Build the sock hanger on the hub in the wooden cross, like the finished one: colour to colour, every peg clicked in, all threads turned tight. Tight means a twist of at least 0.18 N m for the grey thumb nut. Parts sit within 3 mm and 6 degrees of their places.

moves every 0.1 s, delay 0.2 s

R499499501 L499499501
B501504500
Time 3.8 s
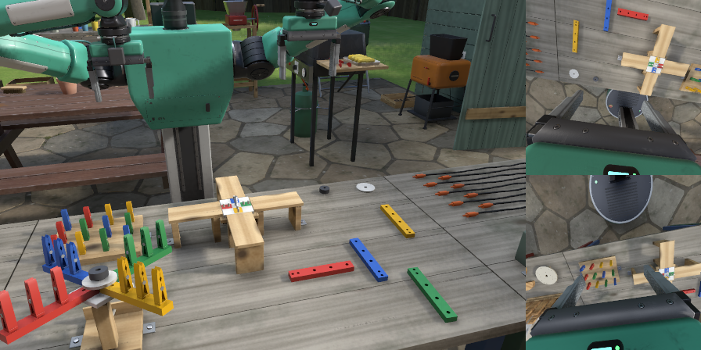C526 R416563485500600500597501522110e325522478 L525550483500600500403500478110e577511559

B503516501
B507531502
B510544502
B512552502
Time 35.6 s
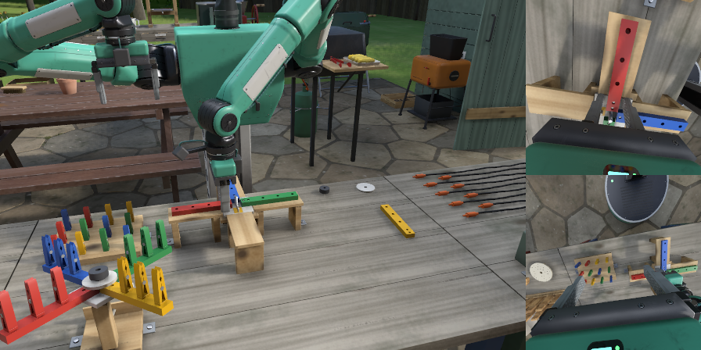C526 R421563481500600500597500524110e335537499 L475620455500600501477499597036e532507503

L525484501500512500508
L540492499500518500500
L550499499500522500500
L554503500500524500500e560517499
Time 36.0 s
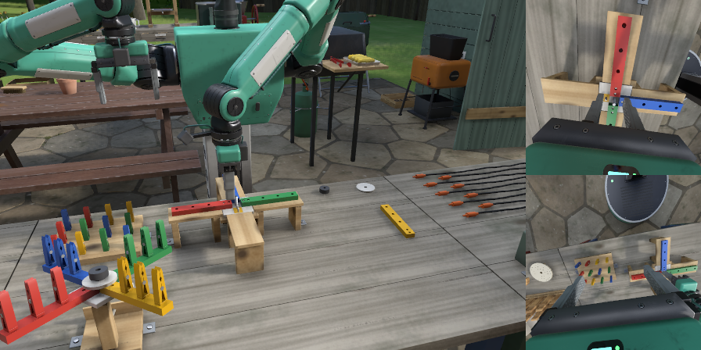C526 R421563481501600500597500524110e335537499 L485611455500600500493500600044e543503506

L554504500500524500500e568528499
L555505499500523500500e560526504
L553504499500523500500e550520509
L552504500500523500500e550525511
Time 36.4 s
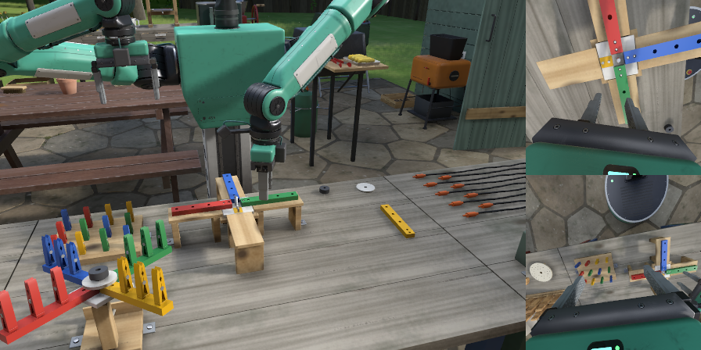C526 R421563481500600500597500524110e335537500 L506612455499600500525500597044e570511508

L553506499500523500500e547525513
L554509499500524500500e540521515
L553510499500524500500e535520516
L552510499500524499500e537528517
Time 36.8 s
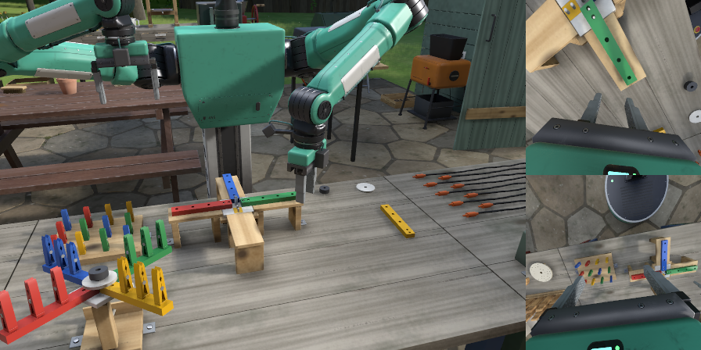C526 R421563481500600500597500524110e335537500 L529615454499600500557500582044e590520516

L552510499499523499500e535528518
L553511499499523500500e529521519
L552511499500523500500e524517518
L552511499500523500500e521516517
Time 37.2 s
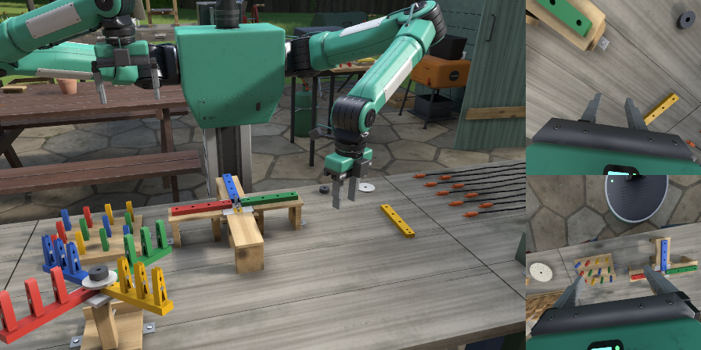C526 R421563481500600500597500524110e335537500 L552620454499600500582501557044e605530525

L552510499500521500500e518514516
L548511499500517500500
L542511499499512500500
L529513500499507499500
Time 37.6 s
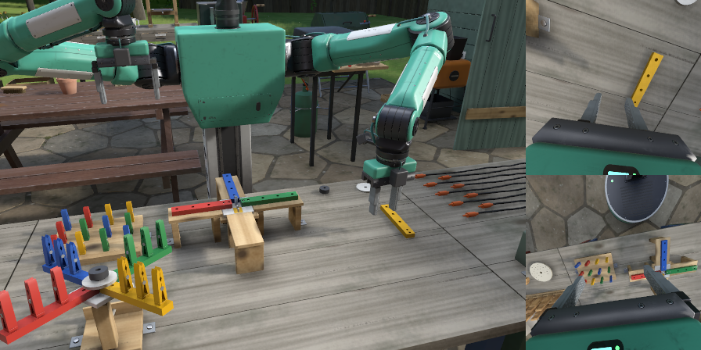C526 R421563481500600500597500524110e335537500 L577625454499600501597501525044e614537533

L515513500
L504508500
hold
hold
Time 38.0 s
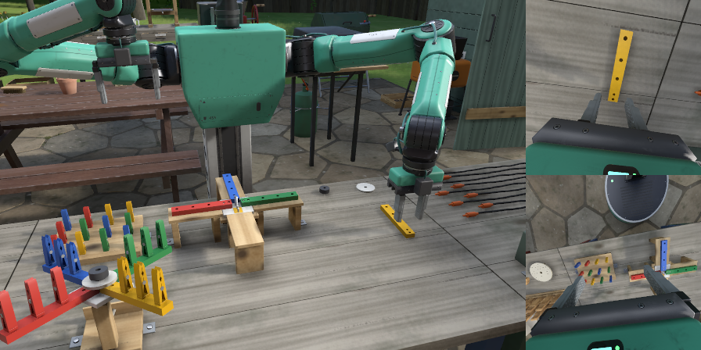C526 R421563481500600500597500524110e335537500 L586631454499600500598501519044e616540535

hold
L500499501
hold
hold
L499499501
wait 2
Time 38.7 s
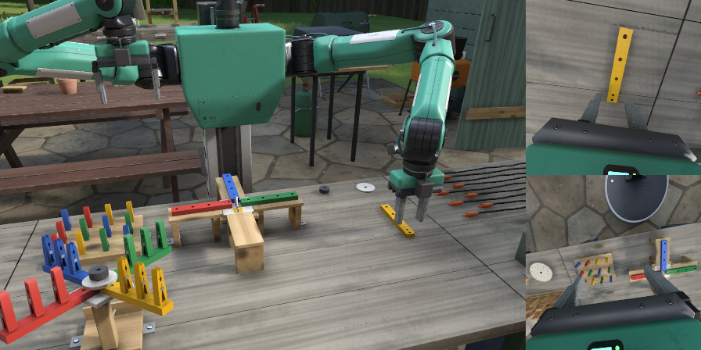C526 R421563481500600500597500524110e335537500 L586631453500600500598500519044e616540535

hold
L500508500500501500500
L500517500500502500490
L500518501
L500514501
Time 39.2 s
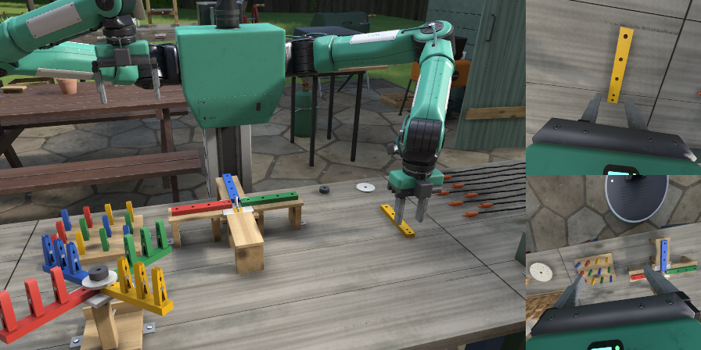C526 R421563481500600500597500524110e335537500 L586633453500600500598500518044e615542533

L500508501
L500504501
L500501501
hold
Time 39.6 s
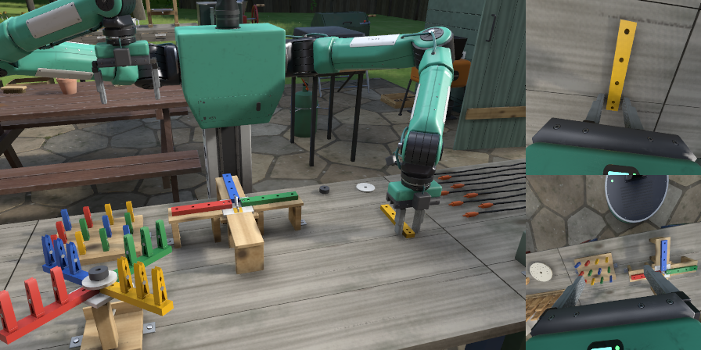C526 R421563481500600500597500524110e335537500 L586639453500600500598500517034e615545532

L500499501500500500466
hold
hold
hold
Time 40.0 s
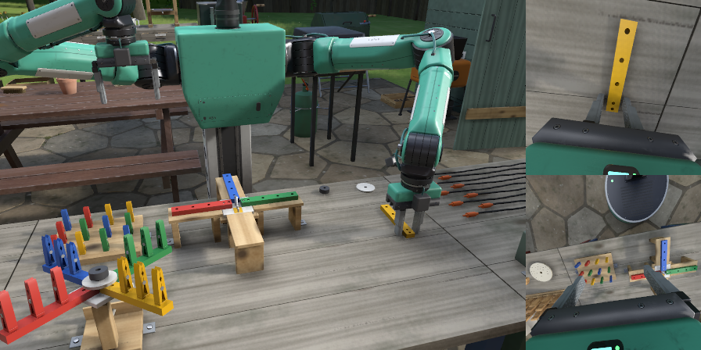C526 R421563481500600500597500524110e335537500 L586639453500600500598500517022e615545532

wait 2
L498489501
L494480501500502500500
L483478501500510500500
L472480500500520500500
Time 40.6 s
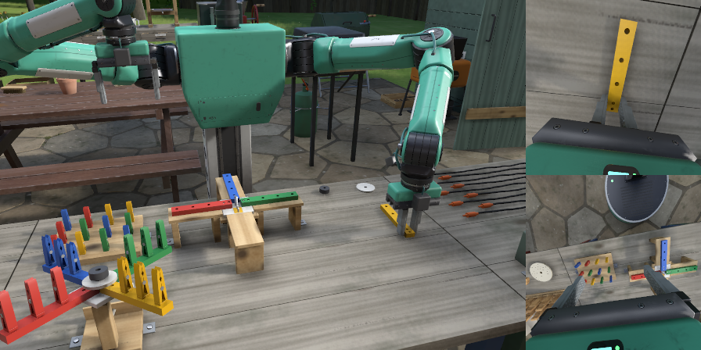C526 R421563481500600500597500524110e335537500 L585636453500600500599500517021e615543533

L463482500500531500500
L459485501500538501500
L457485500500540501500
L458485500500540500500
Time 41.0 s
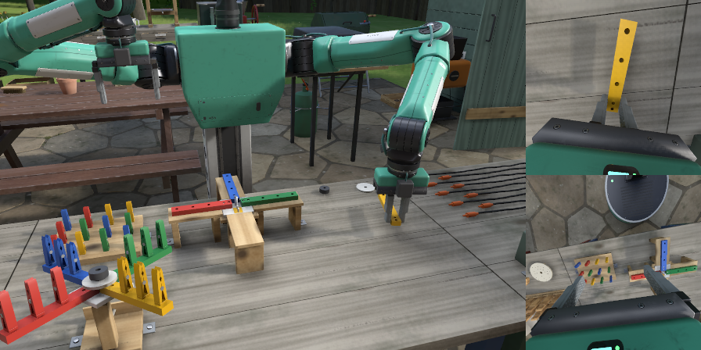C526 R421563481500600500597500524110e335537500 L572628453500600500598500481021e612540529

L456485501500541500500
L457485501500541501500e482496482
L457485501500541501500e480494482
L457485500500540500500
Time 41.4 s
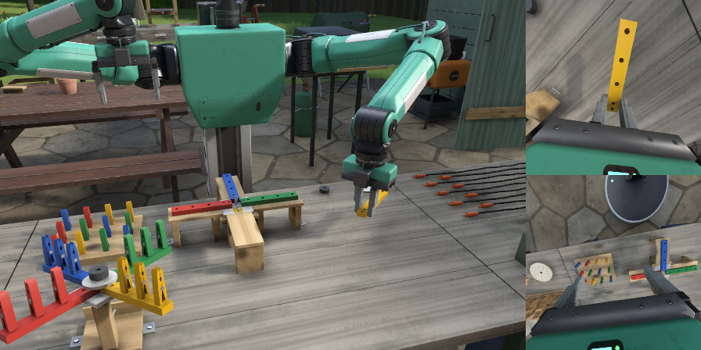C526 R421563481500600500597500524110e335537500 L553622452500600500569500427021e605538522

L457485500500540500500
L458485500500540501500
L457487501500541501500
L456490501499541501500e473498481
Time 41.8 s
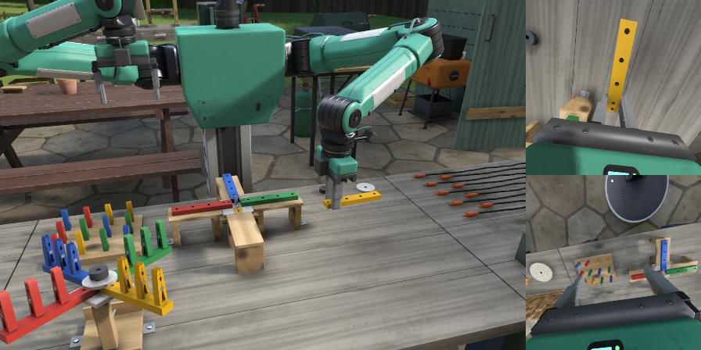C526 R421563481500600500597500524110e335537500 L532615451500600500506500400021e596536514

L455493501499540501500
L455495501500540500500
L456496501500540500500
L456495500499540501500
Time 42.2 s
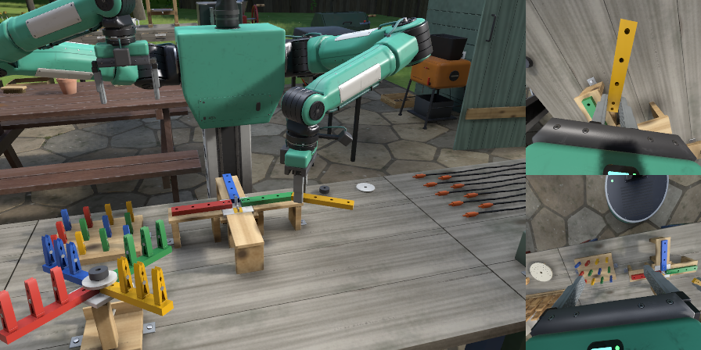C526 R421563481500600500597500524110e335537500 L515612451500600500454500411021e584536506

L456495501499540501500
L458497501500536500500
L463499501500529500500e469503488
L471503501499521500500
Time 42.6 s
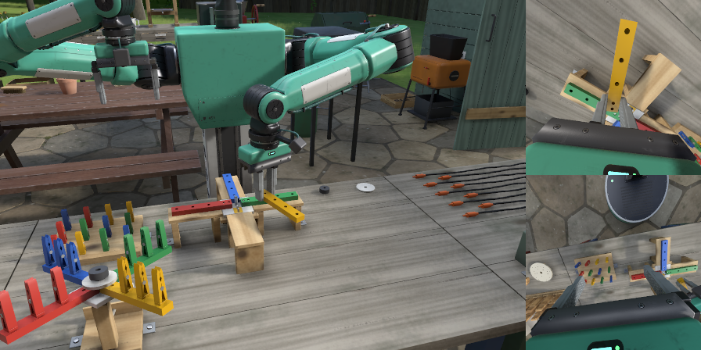C526 R421563481500600500597500524110e335537500 L493611450500600501409500459021e571539498

L484507501499511501500
L494510501
L499507501
hold
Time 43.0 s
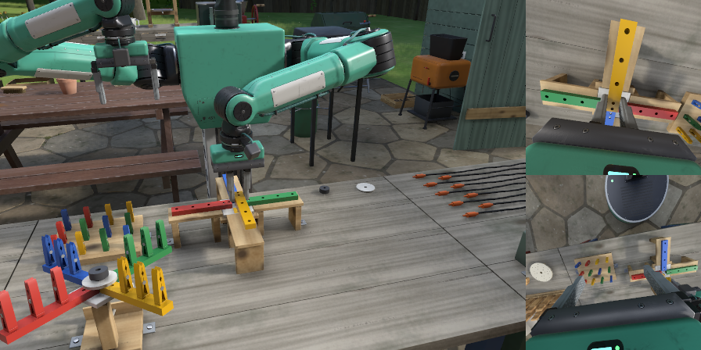C526 R421563481500600500597500524110e335537500 L484613450499600500403499478021e564541495

hold
hold
hold
hold
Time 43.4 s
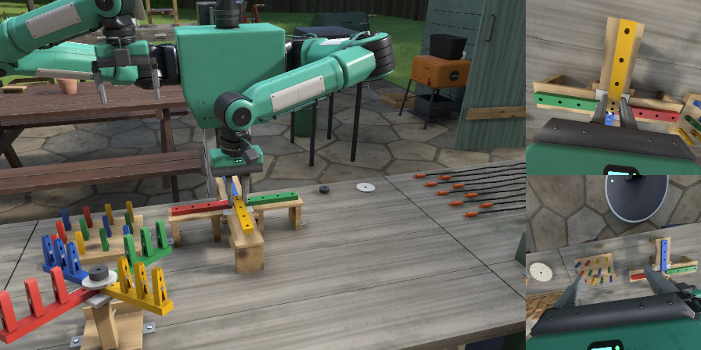C526 R421563481500600500597500524110e335537500 L484614450499600500403499477021e564542495

hold
L502498501
hold
L501499501
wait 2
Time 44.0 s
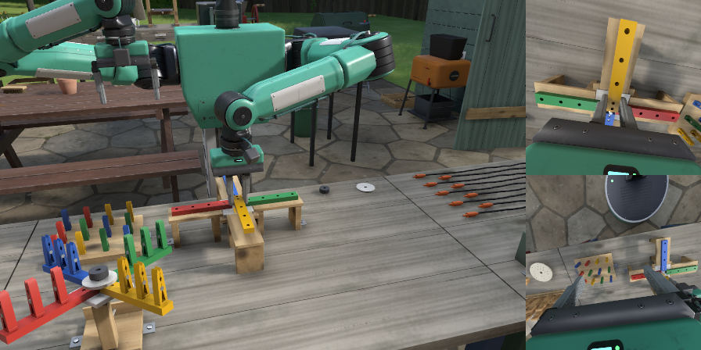C526 R421563481500600500597500524110e335537500 L484614449499600500403499477021e564541495

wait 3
L501502502500500499500
L500505502
L500506501499500499500
L501506501
L501505500
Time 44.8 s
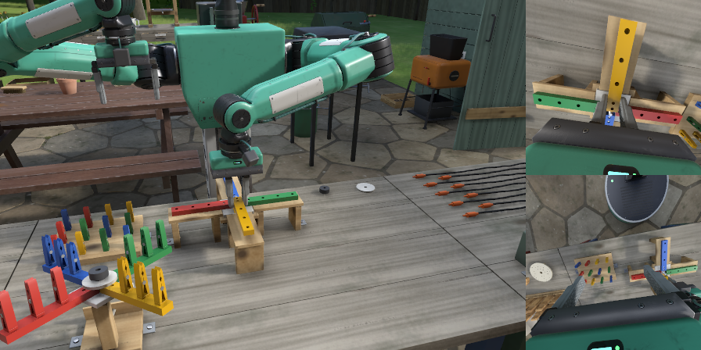C526 R421563481500600500597500524110e335537500 L484616450500600500403500477021e563542495

L501504499
L501505500
L501506501
L501504501
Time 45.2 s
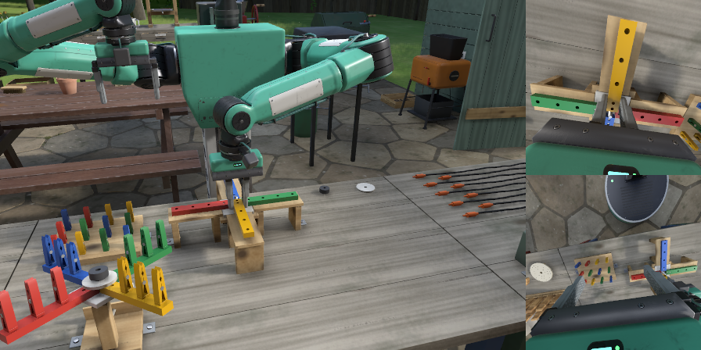C526 R421563481500600500597500524110e335537500 L484618449500600500403500477021e563543495

L501503502
hold
hold
hold
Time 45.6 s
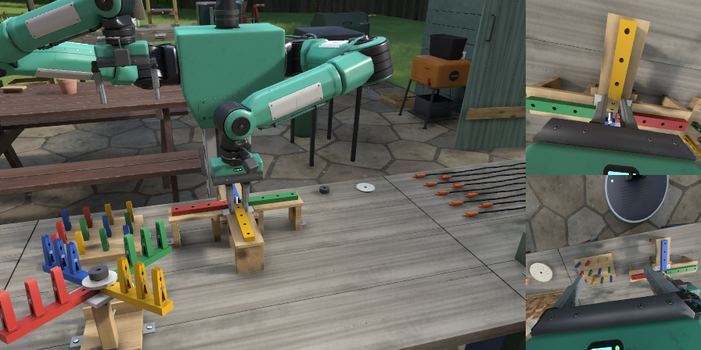C526 R421563481500600500597500524110e335537500 L484620449501600499403500477021e563544495

L500500501500500500515
hold
hold
hold
hold
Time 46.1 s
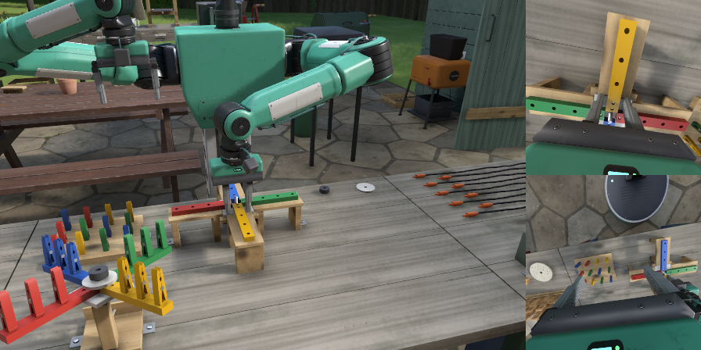C526 R421563481500600500597500524110e335537500 L484620449501600499403501477036e563544494

hold
L503486502
L507475505
L518476512
L529484520501500500538
L537492525
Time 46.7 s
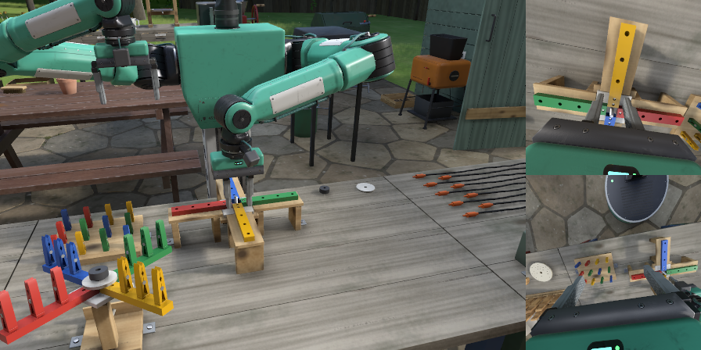C526 R421563481500600500597500524110e335537500 L486614451501600499403500477036e567540497

L542499528e542494520
L543503529
L543504530
L544505530
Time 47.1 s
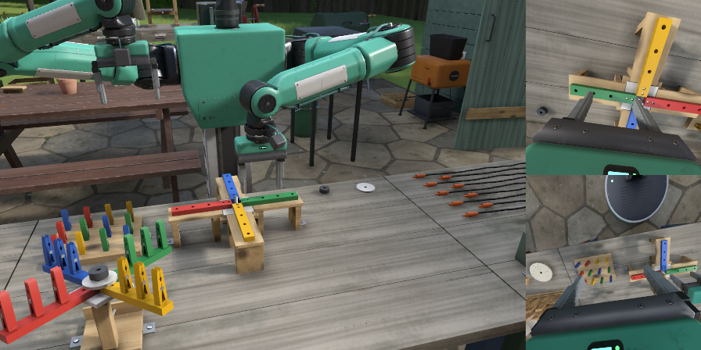C526 R421563481500600500597500524110e335537500 L502611462500600499403500477074e585537506

L544505529
L543507529e538503531
L542509529e536502533
L542510528
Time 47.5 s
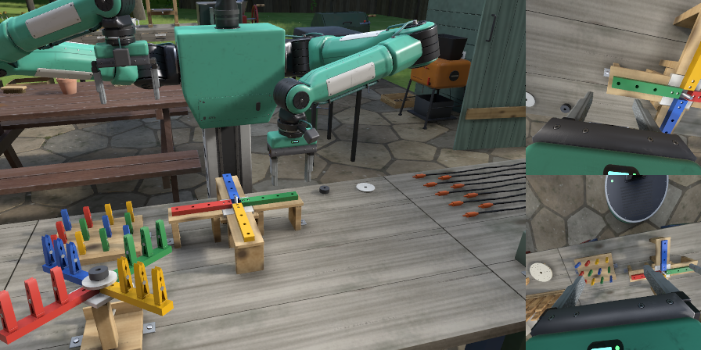C526 R421563481500600500597500524110e335537500 L521614475500600499403500477074e603538519

L542510529
L543511529
L543511529
L542510529500500500500e529509547
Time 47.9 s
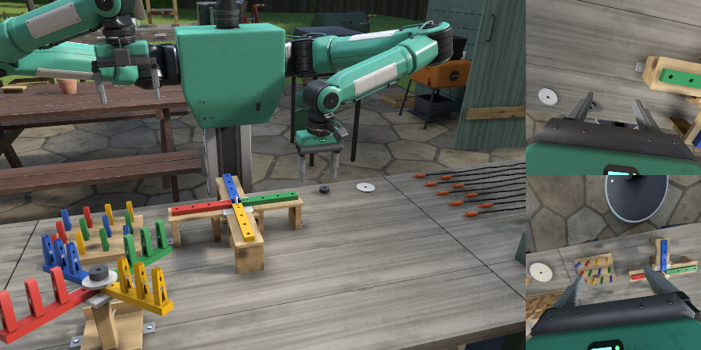C526 R421563481500600500597500524110e335537500 L541619489500600499403500477074e618542537

L541510529e525508548
L541510528e522511550
L541511528e519513552
L539511526
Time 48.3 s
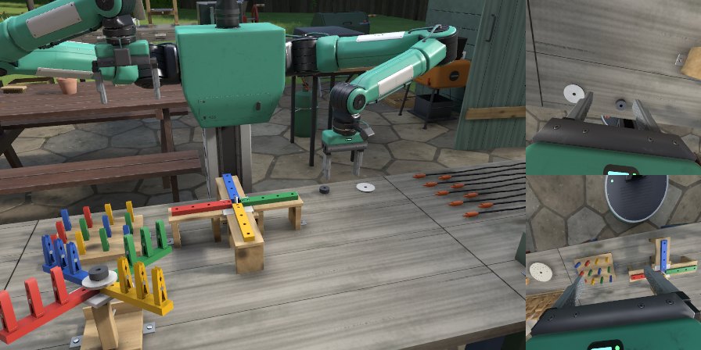C526 R421563481500600500597500524110e335537500 L559624502500600499403500477074e629546560

L534511523
L522513516
L510513508
L503508503
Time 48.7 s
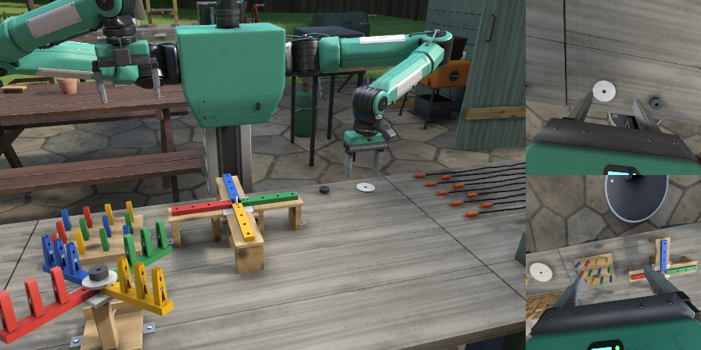C526 R421563481500600500597500524110e335537500 L573629511500600499403500477074e633552579

L501502501
hold
hold
hold
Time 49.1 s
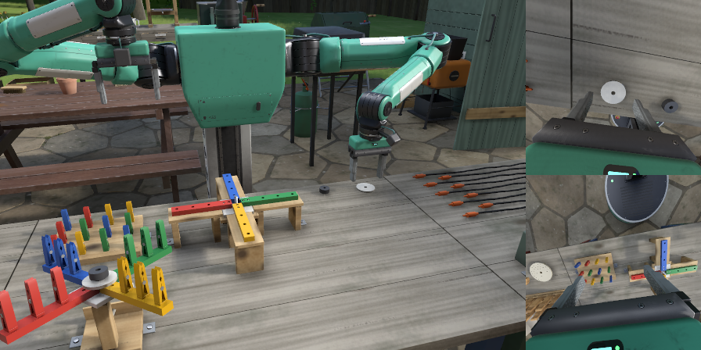C526 R421563481500600500597500524110e335537500 L574632512500600500403500477074e633553580

hold
L498500501
hold
hold
hold
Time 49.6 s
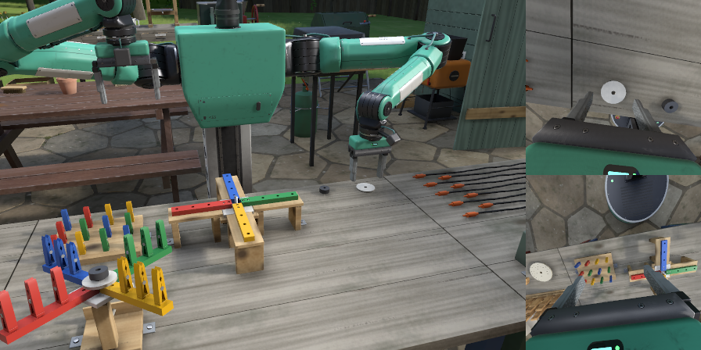C526 R421563481500600500597500524110e335537500 L574632512500600500403500477074e633553580

L500508500
L500516499500500500492
L500517499
L500513500
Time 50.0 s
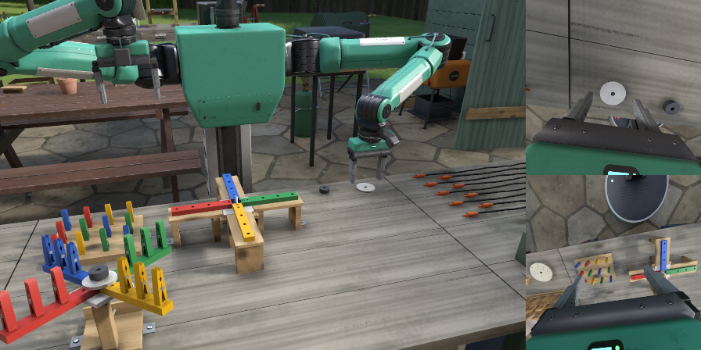C526 R421563481500600500597500524110e335537500 L574636512500600500403500477068e633554578

L499508501
L499505501
hold
hold
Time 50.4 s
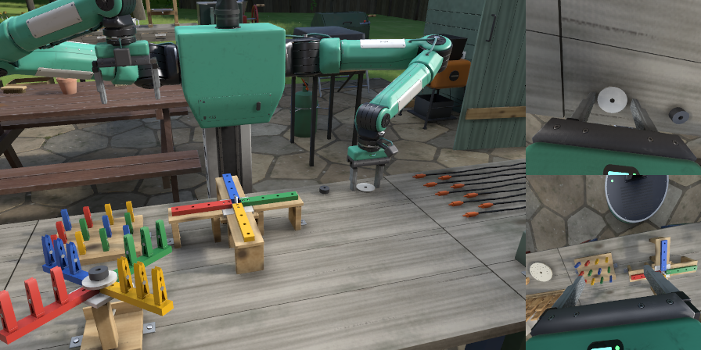C526 R421563481500600500597500524110e335537500 L574640512500600500403500477066e633555577

L500501501500500500460
L500501501500500500460
L500501501500500500460
L500501501500500500490
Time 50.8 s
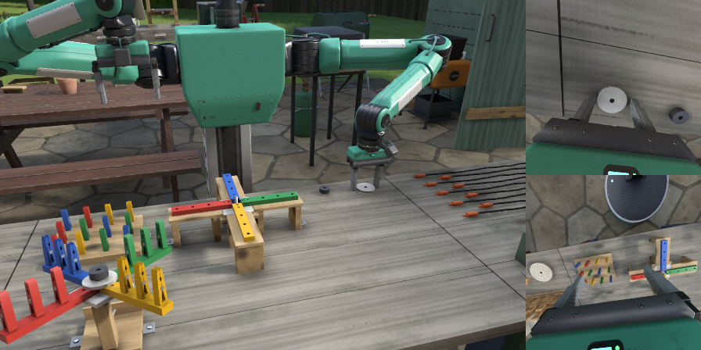C526 R421563481500600500597500524110e335537500 L574640512500600499403500477053e633555577

L500501501500500500490
L500501501500500500490
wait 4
L497489499
L492478496e498489492
L479476488
L465479481
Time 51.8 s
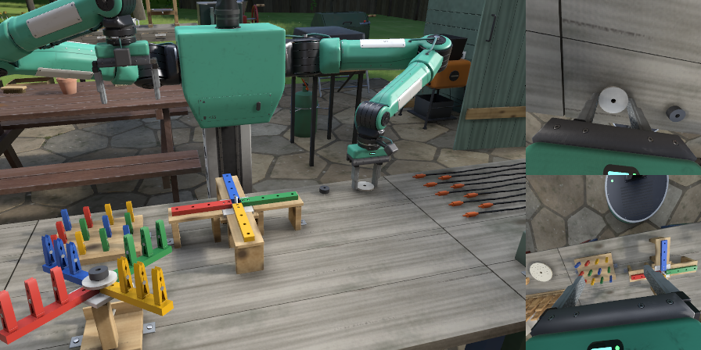C526 R421563481500600500597500524110e335537500 L572635511500600500403500477053e633553576

L457482477
L455483475e479486444
L454484475e475485445
L454483475e472487448
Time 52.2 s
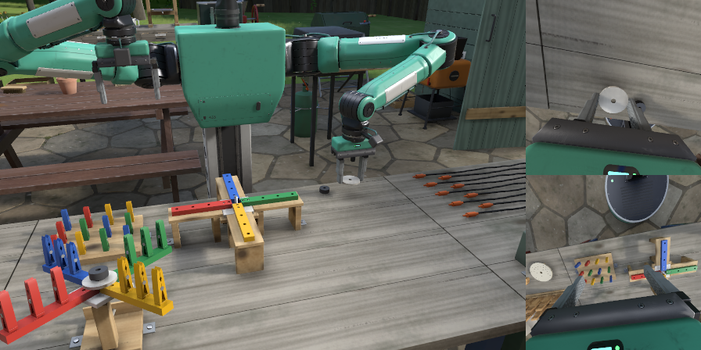C526 R421563481500600500597500524110e335537500 L556627501501600500403501477053e627547554

L454483476e468489450
L454483476e467490454
L454483475e466490458
L454484475e463491460
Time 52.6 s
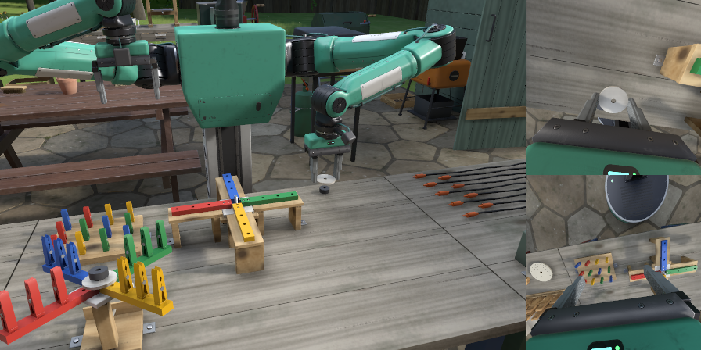C526 R421563481500600500597500524110e335537500 L533619487501600500403501477053e614541532

L455485475e461492463
L454485475e460492466
L454488475
L454490475
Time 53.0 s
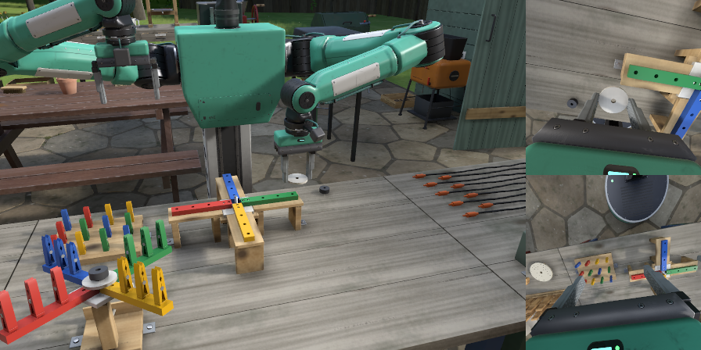C526 R421563481500600500597500524110e335537500 L515614477501600500403501477053e597537515

L454492475
L454491475
L456492476e455500479
L460494478e458500483
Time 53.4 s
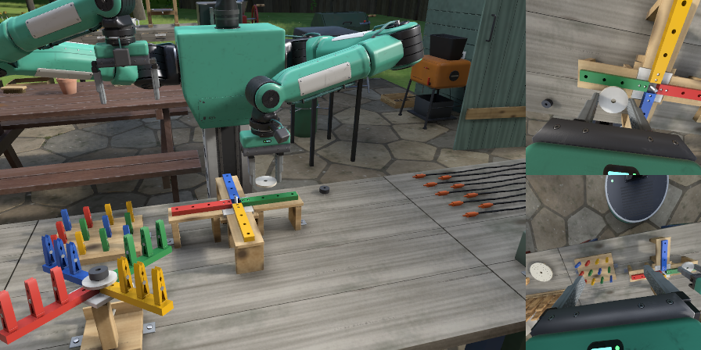C526 R421563481500600500597500524110e335537500 L493609463500600500403501478053e578537502

L473500485
L485506492
L495506497
hold
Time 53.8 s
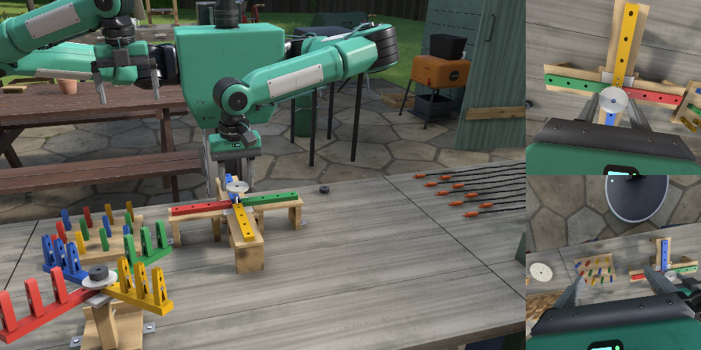C526 R421563481500600500597500524110e335537500 L482610457500600500403500477053e565538496

hold
hold
hold
hold
